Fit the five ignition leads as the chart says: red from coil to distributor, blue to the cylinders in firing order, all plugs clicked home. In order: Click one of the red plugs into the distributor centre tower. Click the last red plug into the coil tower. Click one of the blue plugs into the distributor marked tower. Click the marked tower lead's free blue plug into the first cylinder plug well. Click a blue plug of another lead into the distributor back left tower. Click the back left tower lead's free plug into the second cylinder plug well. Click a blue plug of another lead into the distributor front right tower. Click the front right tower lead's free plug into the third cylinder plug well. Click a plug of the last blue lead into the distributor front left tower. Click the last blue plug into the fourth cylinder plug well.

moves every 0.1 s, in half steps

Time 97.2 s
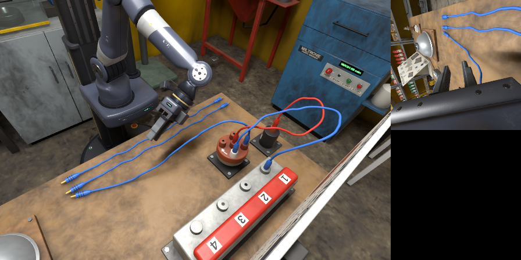C548 R474631355441563449524574562026e451553431

R427514461525486525500
R430514461525486525500
R430516461526484523500
R434518463527484521500
R435518464527486521500
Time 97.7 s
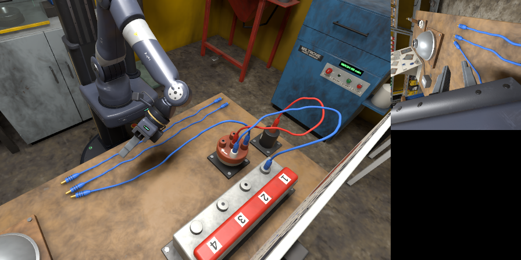C548 R454636344434560455498559581026e448554423

R439520466527486521500
R442522468528486520500
R445522470529486521500
R450524471530486519500
R457526475530486516500
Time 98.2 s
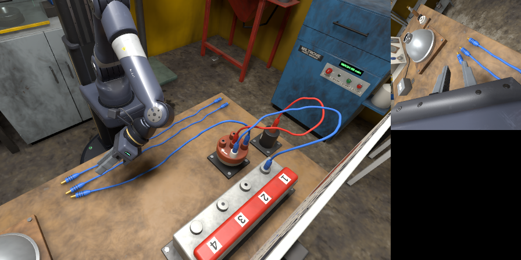C548 R439642335428558463478532592026e446558414

R461528480530488516500
R466530483530488516500
R471532486529488514500
R478534491520490510500
R483532494513494506500
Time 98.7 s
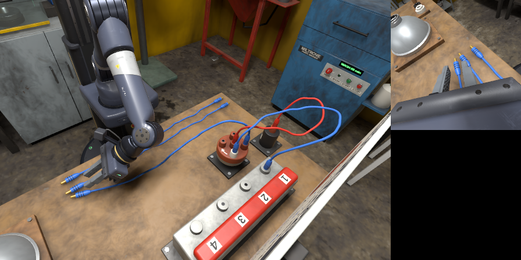C548 R430651330423557470465503594026e446563405

R489518498
R496504500
R499500502500500500500
hold
R500500500
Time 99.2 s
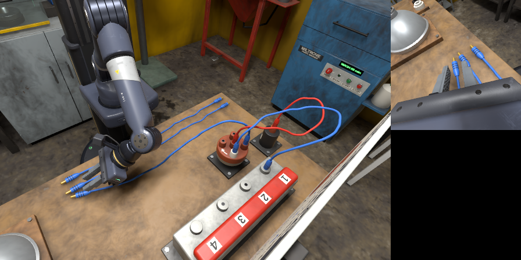C548 R429654330423557471464499593026e446565403

R499510497
R496522495
R492532490
R490536486499498497500
R484528488
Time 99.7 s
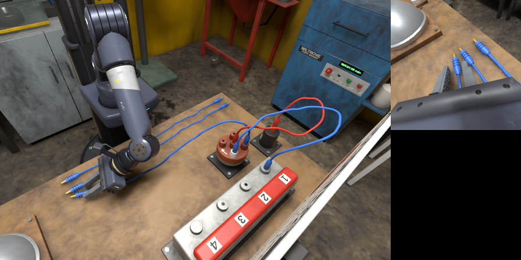C548 R427661327424557470463500593026e447568399

R479512492500500500500
R481504493
R486502496
hold
hold
